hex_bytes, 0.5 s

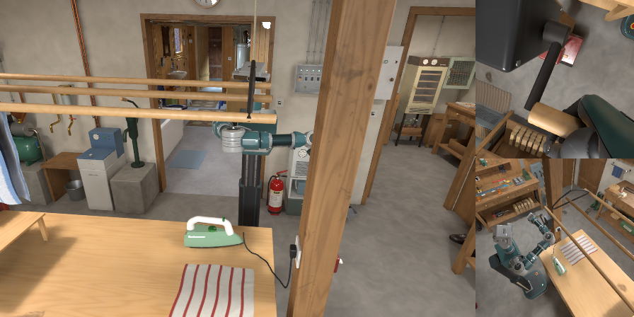R 454 540 964, 88 21 -43, -23 97 2, 0, tips 17 42 124, 20 49 120, 6 36 97, -10 32 90, -19 34 82. Camera 939, 1 42 91, 100 -2 0

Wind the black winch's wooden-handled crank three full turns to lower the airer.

9E17F230D800801800FFF8008008007FC7EF7E380080080082B7EA7EB8017FB815
